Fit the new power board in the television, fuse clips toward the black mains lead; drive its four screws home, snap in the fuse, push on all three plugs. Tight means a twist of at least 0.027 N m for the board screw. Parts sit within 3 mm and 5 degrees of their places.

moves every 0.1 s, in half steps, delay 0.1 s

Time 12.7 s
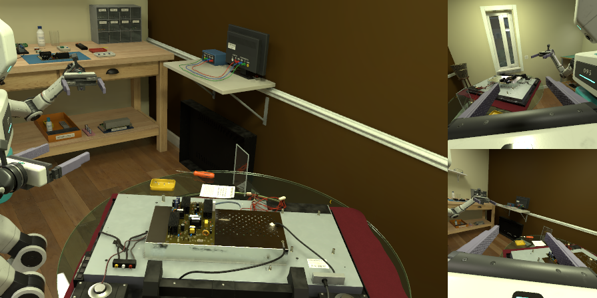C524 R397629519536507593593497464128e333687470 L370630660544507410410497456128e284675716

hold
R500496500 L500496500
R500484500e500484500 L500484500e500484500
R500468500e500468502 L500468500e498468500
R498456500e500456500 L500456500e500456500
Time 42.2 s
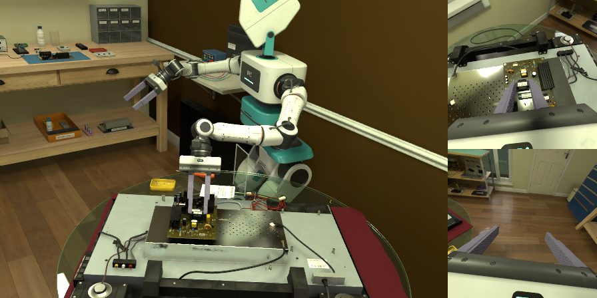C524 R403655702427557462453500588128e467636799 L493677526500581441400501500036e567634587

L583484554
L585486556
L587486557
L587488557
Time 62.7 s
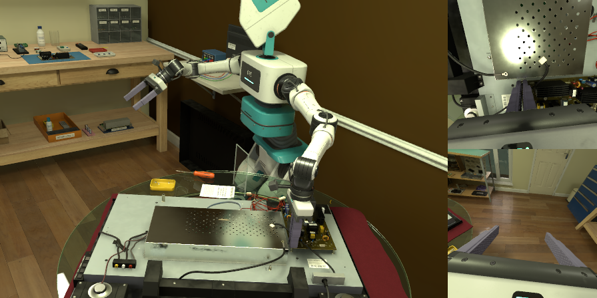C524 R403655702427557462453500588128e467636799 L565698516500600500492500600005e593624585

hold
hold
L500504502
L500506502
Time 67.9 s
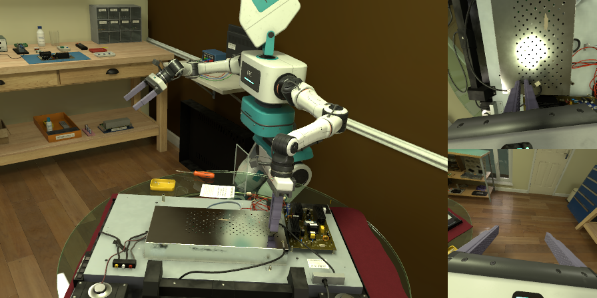C524 R403655702427557462453500588128e467636799 L543685520494597476492524597011e602617587

L391488531473502518500
L396490536475502518500
L397490540479502519500
L398490545483502520500
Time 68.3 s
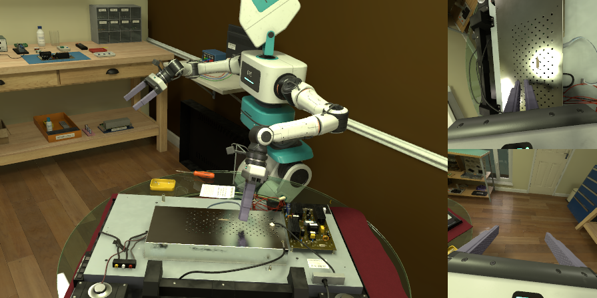C524 R403655702427557462453500588128e467636799 L520683527481589458489541591011e601618587

L399492549484504521500
L402494554489504520500
L407496559493504519500
L410496564496504517500
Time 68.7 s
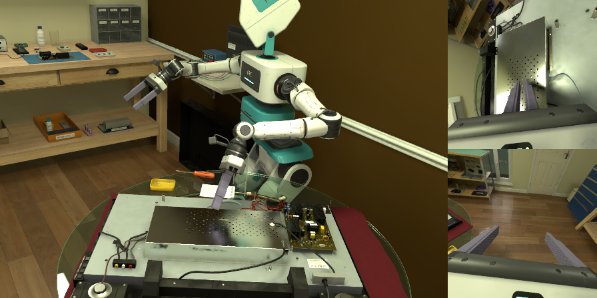C524 R403655702427557462453500588128e467636799 L498681540467581451485547587011e595624585

L413498569500506516500
L416498574505506514500
L421500577508506510500e447524499
L424502580510506509500
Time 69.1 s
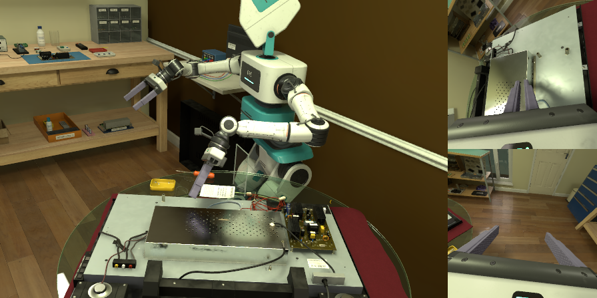C524 R403655702427557462453500588128e467636799 L480681556457578454484543589011e584631585

L427502585515504506500
L435504589516504500500
L438504592517506496500
L443508597520504493500
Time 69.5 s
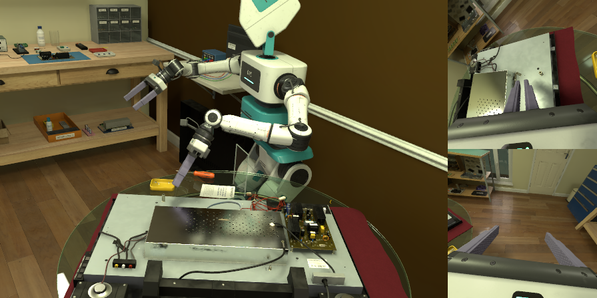C524 R403655702427557462453500588128e467636799 L465682576455582466486532594011e569637587

L449514598521504489500
L452520599522504485500
L458524601521502481500
L465528600520502478500
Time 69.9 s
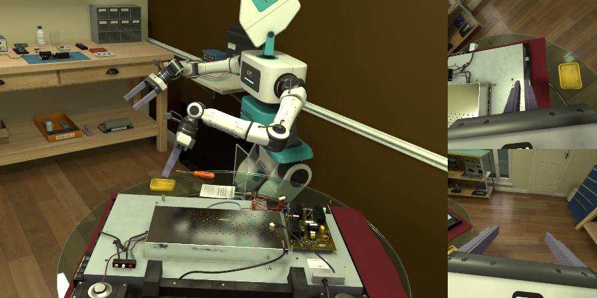C524 R403655702427557462453500588128e467636799 L454686598465592481491517598011e550640594

L471536600518502476500
L475544599519500474500
L481552594515500473500
L486560589513502474500
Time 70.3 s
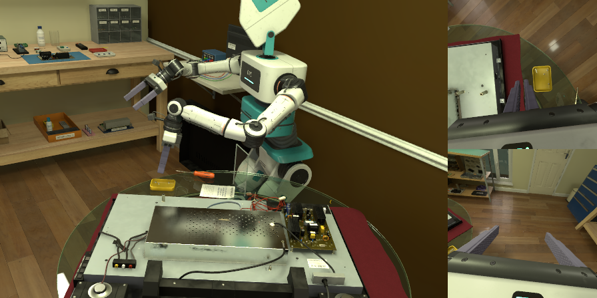C524 R403655702427557462453500588128e467636799 L449695620484599494494505600011e532642606

L490562582510502476500
L493560568508500477500
L496550540503500486500
L499538514
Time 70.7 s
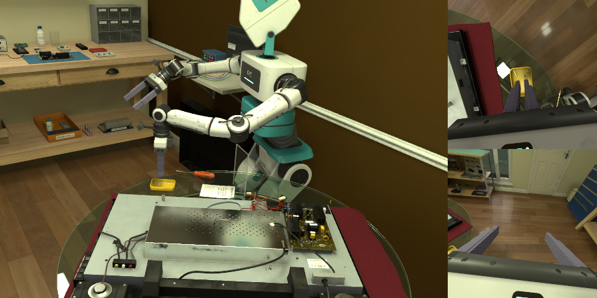C524 R403655702427557462453500588128e467636799 L447708634500600500495500600011e521644619

L500522500
hold
hold
hold
L500500500
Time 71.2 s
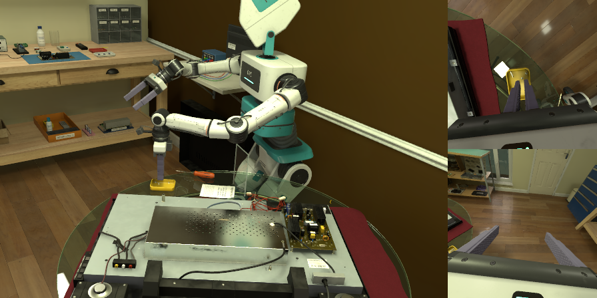C524 R403655702427557462453500588128e467636799 L447711634500600500495500600011e521645620

hold
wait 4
L500510500
L500520500
L500522502
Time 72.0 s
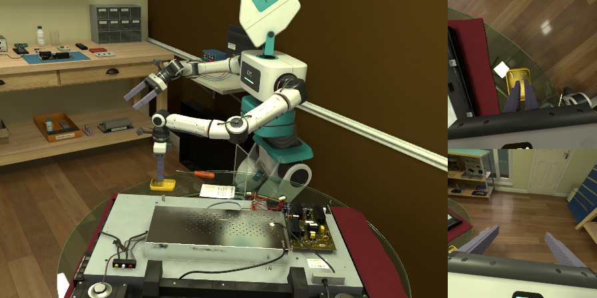C524 R403655702427557462453500588128e467636799 L447713634500600500495500600011e521646620

L500520502502500500500
L500518500
L500516500
hold
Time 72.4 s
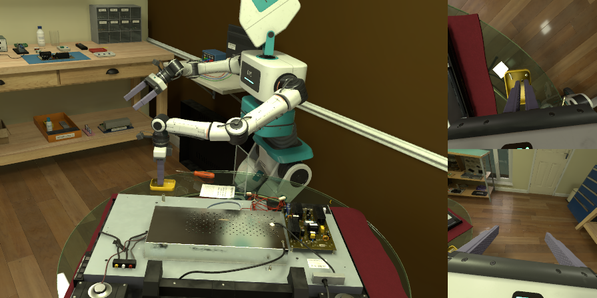C524 R403655702427557462453500588128e467636799 L447717634500600500495500600011e521648621

L500502500
L500500500
hold
hold
L500500500500500500489
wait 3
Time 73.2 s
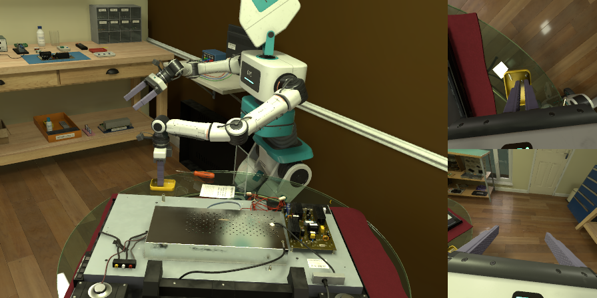C524 R403655702427557462453500588128e467636799 L447718634500600500495500600011e521648621

hold
hold
hold
hold
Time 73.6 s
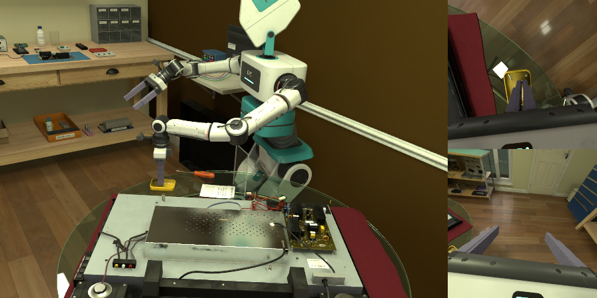C524 R403655702427557462453500588128e467636799 L447718634500600500495500600005e521648621

L500478500
L501456496500498502500
L509440482498492508500
L519438464497486514500
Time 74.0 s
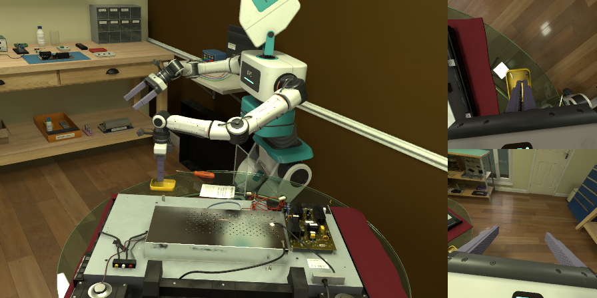C524 R403655702427557462453500588128e467636799 L448709633497600499492500600005e523646616

L525438449497482520500
L529442441497478522500
L532444438494474523500
L534446436494474523500
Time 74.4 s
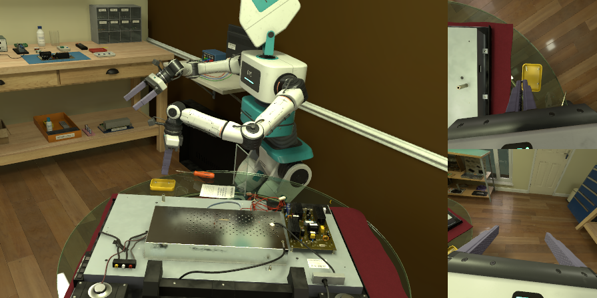C524 R403655702427557462453500588128e467636799 L454696620480598494476501597005e538644602

L538454437494476523500
L540460438494474523500
L544468439492474523500
L546472439493474521500
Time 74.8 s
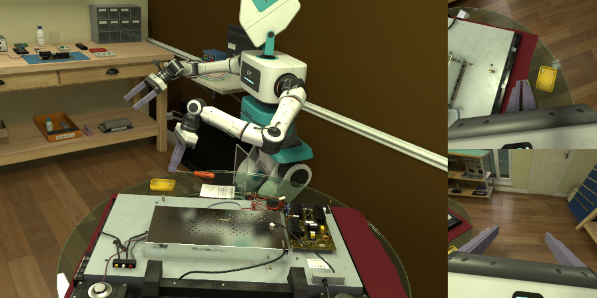C524 R403655702427557462453500588128e467636799 L463686606464592483457500590005e556643592

L550478440495472521500
L554482439495472521500
L558486440495470519500
L564490442496470517500
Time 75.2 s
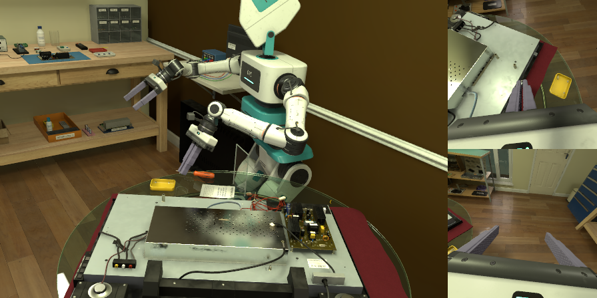C524 R403655702427557462453500588128e467636799 L475682593455584471439494579005e575639587

L570494443496468516500
L574496444499468514500
L580498446501466513500
L584500451504466509500
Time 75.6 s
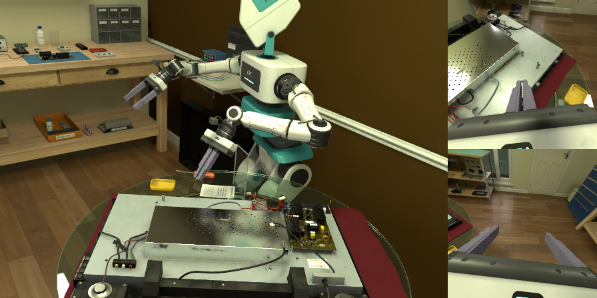C524 R403655702427557462453500588128e467636799 L491681580454578458422487561005e594627586

L587500456507466506500
L590502461510466502500
L588502468512466501500
L585502474515466500500
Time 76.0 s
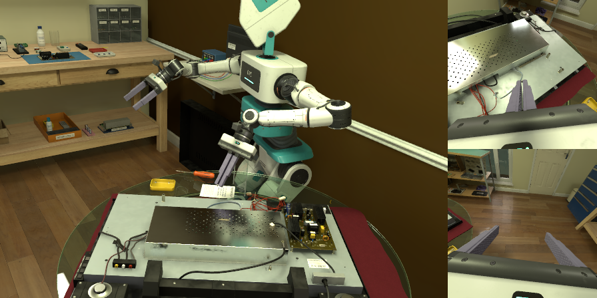C524 R403655702427557462453500588128e467636799 L511681572463580452410481538005e608610589

L583504480517468496500
L580506485518470494500
L577506490520470495500
L572506493522470495500
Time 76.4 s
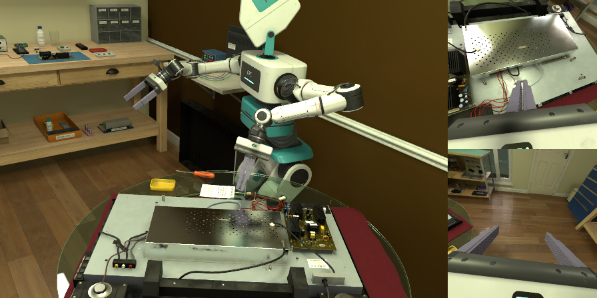C524 R403655702427557462453500588128e467636799 L529682568476587457403479513005e615597595

L571508497524472494500
L568508500524474494500
L563506503524474494500e520484519
L560506507525474492500
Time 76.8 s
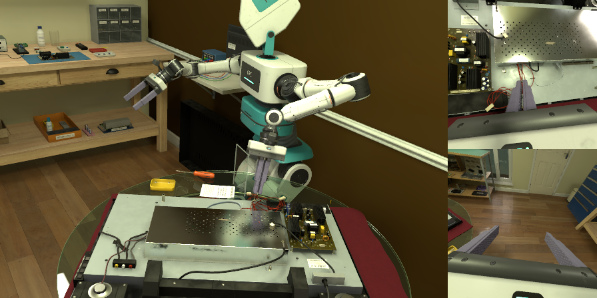C524 R403655702427557462453500588128e467636799 L544684568487594470402483489005e620591600

L560504509525476492500
L559504511526476494500
L557502512526474494500
L554504514526476494500
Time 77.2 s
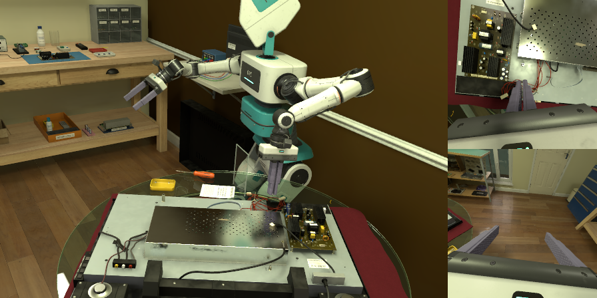C524 R403655702427557462453500588128e467636799 L557684570496599487406492468005e623588604

L547520512522480495500
L535536509517484496500
L519540505
L506534501502498499500
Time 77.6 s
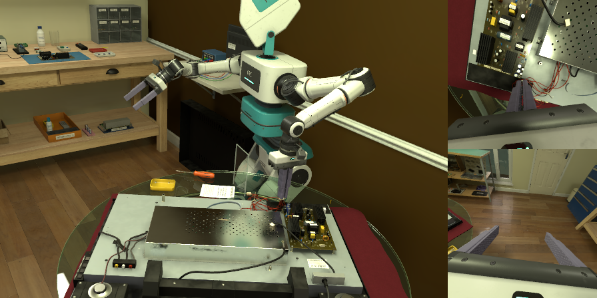C524 R403655702427557462453500588128e467636799 L564691572500600500410500456005e623589604

L500520500
hold
hold
hold
hold
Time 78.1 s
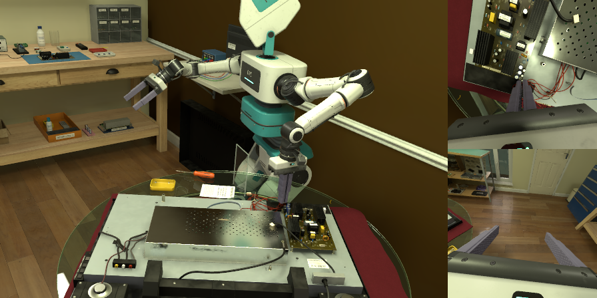C524 R403655702427557462453500588128e467636799 L564693572500600500410500456005e623590603

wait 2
L504510501
L508522502
L508522502
L504516501
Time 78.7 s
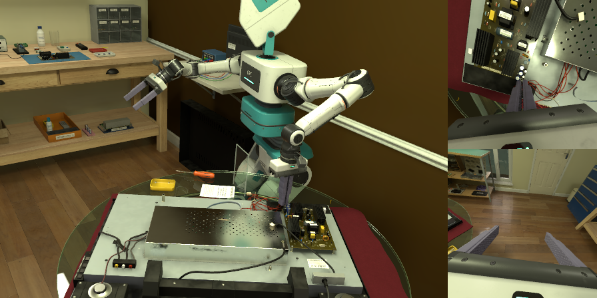C524 R403655702427557462453500588128e467636799 L566697572500600500410500456005e622590602

L500508500
hold
hold
hold
L502504500
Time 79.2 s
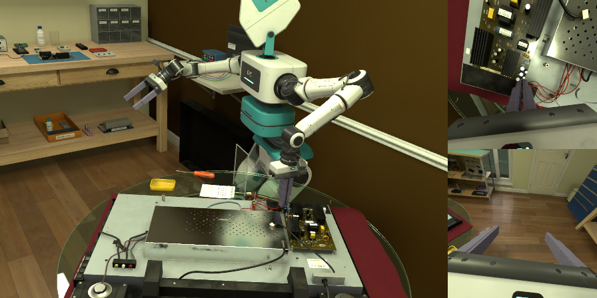C524 R403655702427557462453500588128e467636799 L565698572500600500410500456005e622590602

L502508499
hold
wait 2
L498500500
L496498499
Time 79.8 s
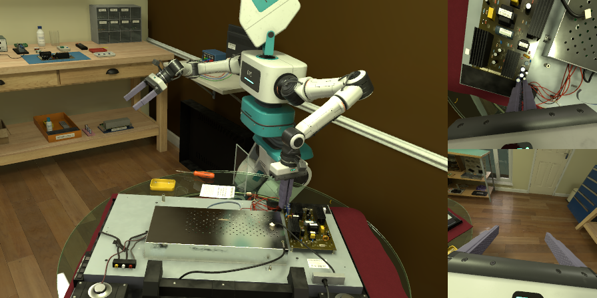C524 R403655702427557462453500588128e467636799 L566699572500600500410500456005e622591601

L494498499
L494500500
hold
L494500500
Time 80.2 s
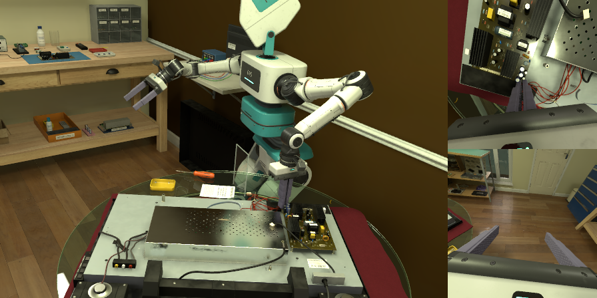C524 R403655702427557462453500588128e467636799 L565698572501600500410501456005e621591601

hold
hold
hold
L496502501
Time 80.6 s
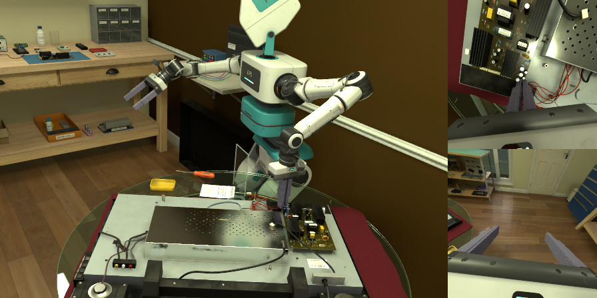C524 R403655702427557462453500588128e467636799 L565698572500600500410501456005e621591601

hold
L496502499
hold
hold
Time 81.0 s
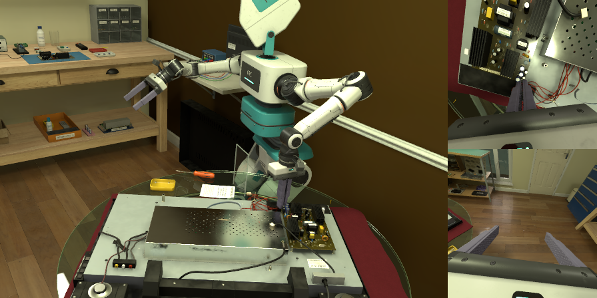C524 R403655702427557462453500588128e467636799 L564699572500600500410500456005e621592601

hold
hold
L502502500
L502504500
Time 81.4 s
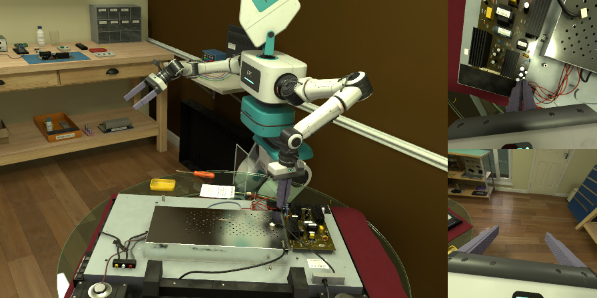C524 R403655702427557462453500588128e467636799 L564699572500600500410500456005e621591601

L502506500
hold
hold
hold
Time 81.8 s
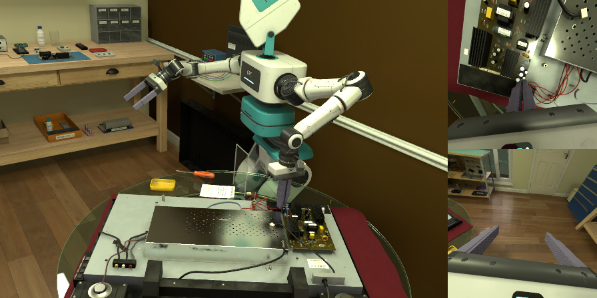C524 R403655702427557462453500588128e467636799 L564699572500600500410500456005e621591601

L502498500
L502494500
L500494500
hold
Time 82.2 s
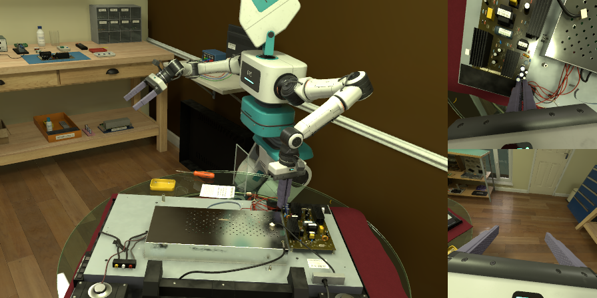C524 R403655702427557462453500588128e467636799 L564698572500600500410500456005e621591601

hold
hold
L502496500
L502494500
L500498500
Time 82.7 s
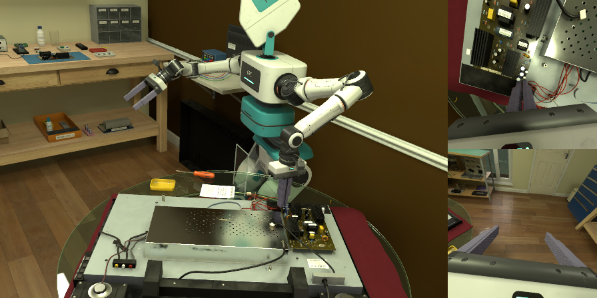C524 R403655702427557462453500588128e467636799 L565697572500600500410500456005e622591601

L500504500
L500506500
hold
hold
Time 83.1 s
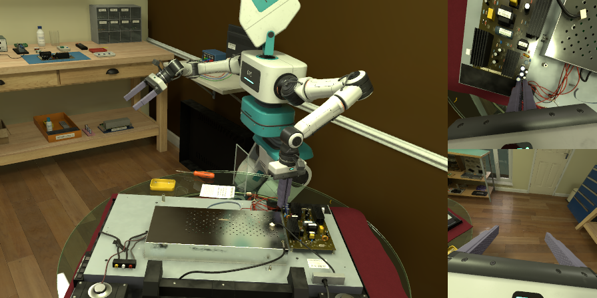C524 R403655702427557462453500588128e467636799 L564698572500600500410500456005e621591601

hold
L500502500
L500506500
L500508500
L500510500
hold
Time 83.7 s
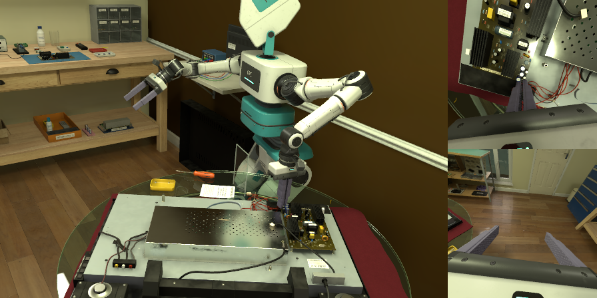C524 R403655702427557462453500588128e467636799 L564698572500600500410500456005e621591601

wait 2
L500496500
L500484500e509500506
L498474500
L500474500
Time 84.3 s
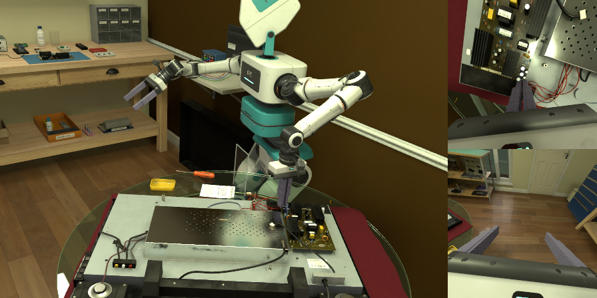C524 R403655702427557462453500588128e467636799 L564696572500600500410500456005e622591602

L500484500
hold
hold
hold
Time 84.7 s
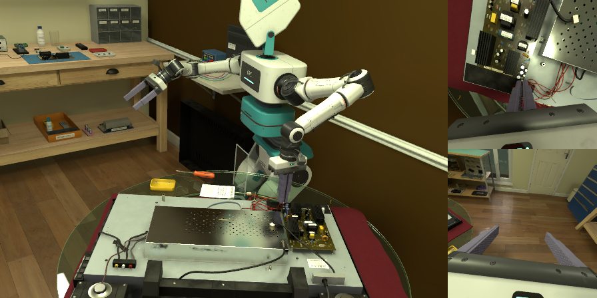C524 R403655702427557462453500588128e467636799 L564693572500600500410500456005e623590603

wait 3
L500512498
L500522498
L500522500
L500514500
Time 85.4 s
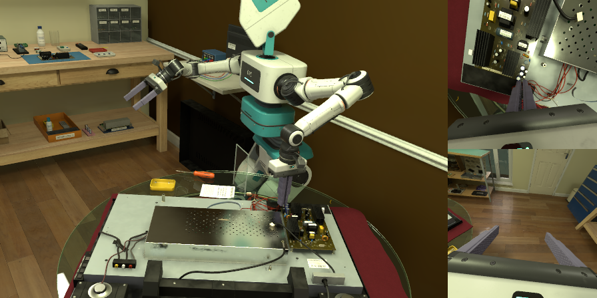C524 R403655702427557462453500588128e467636799 L564697572500600500410500456005e622591601

L500508500
hold
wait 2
L500502500
L500504500
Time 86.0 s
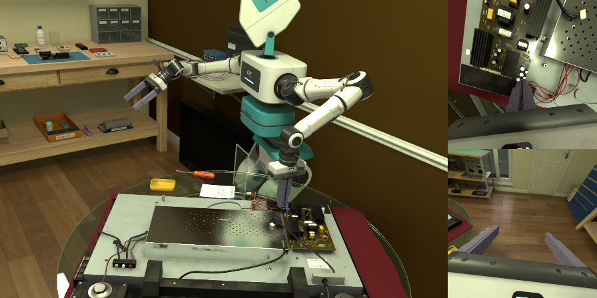C524 R403655702427557462453500588128e467636799 L564698572500600500410500456005e622592601

L500504500
hold
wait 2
L502500500
hold
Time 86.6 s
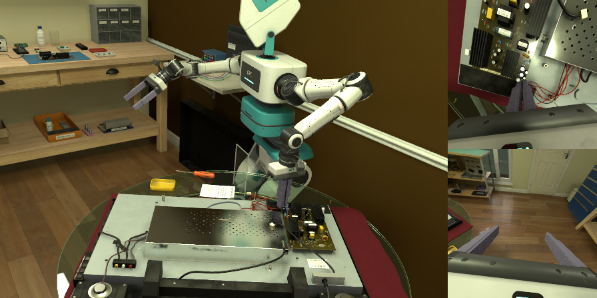C524 R403655702427557462453500588128e467636799 L564699572500600500410500456005e621592601

hold
hold
L500500502
hold
hold
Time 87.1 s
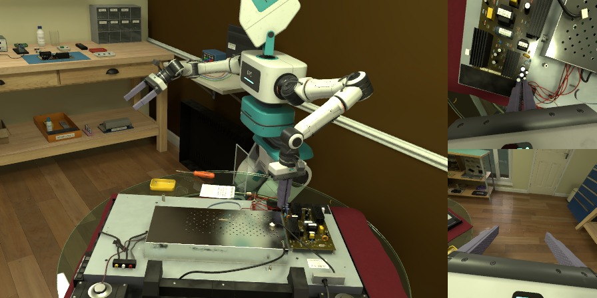C524 R403655702427557462453500588128e467636799 L565699572500600500410500456005e621592601

hold
hold
L500504500
L500508500
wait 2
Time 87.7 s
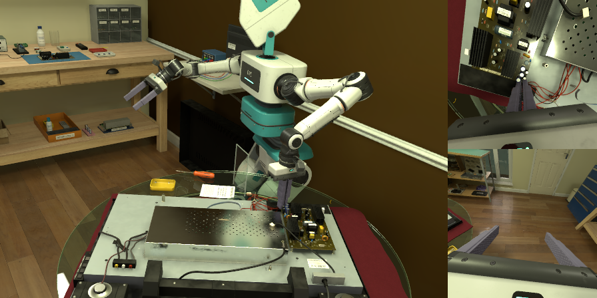C524 R403655702427557462453500588128e467636799 L565699572500600500410500456005e621592601

hold
L500498500
L500494500
L500492500
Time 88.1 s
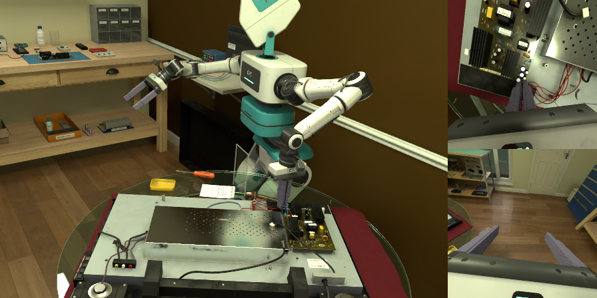C524 R403655702427557462453500588128e467636799 L565699572500600500410500456005e621592601

hold
hold
L500500502
hold
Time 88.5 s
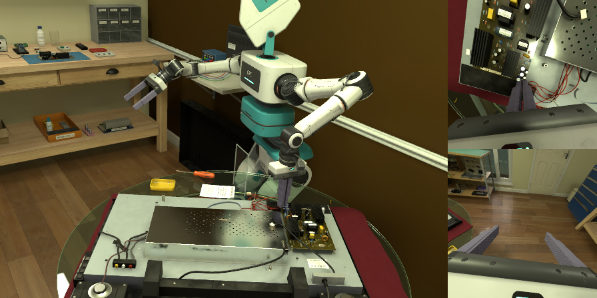C524 R403655702427557462453500588128e467636799 L564698572500600500410500456005e621591601

hold
hold
L500500500
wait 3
L500500500500500500510
L500500500500500500506
